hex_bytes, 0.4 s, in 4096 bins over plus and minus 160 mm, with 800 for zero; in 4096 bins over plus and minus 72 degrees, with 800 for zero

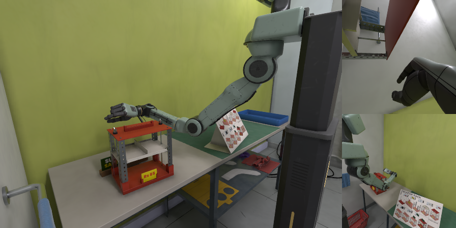R -343 249 930, -92 26 -29, 9 -58 -81, 14, tips 19 33 148, 20 80 150, 8 52 89, -13 48 79. Base. Camera 528, -1 24 97, 100 2 0

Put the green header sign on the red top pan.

9786E1884800800800DF1800800800800800800800800800800800800800800800
